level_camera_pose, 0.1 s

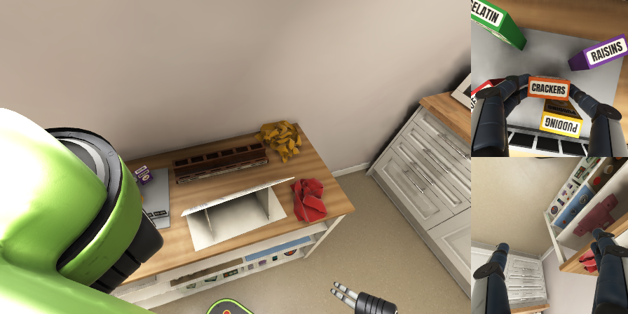R 384 853 82, 3 93 36, -84 -17 52, 126, tips 0 -75 146, 12 74 147, -12 74 147. L -487 886 530, -13 94 32, 96 3 28, 52, tips 0 34 145, 12 -35 147, -12 -35 147. Base. Head 32 52. Camera 975, 0 79 61, 100 0 0
R596713271503593536416483552126t500500500i500500500m500500500 L378722382487594532596503528052t500500500i500500500m500500500 B500500500 E500500

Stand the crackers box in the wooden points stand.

R596713271502593536416482552126 L379719383487594532596503528037t500485497i500514498m500514498
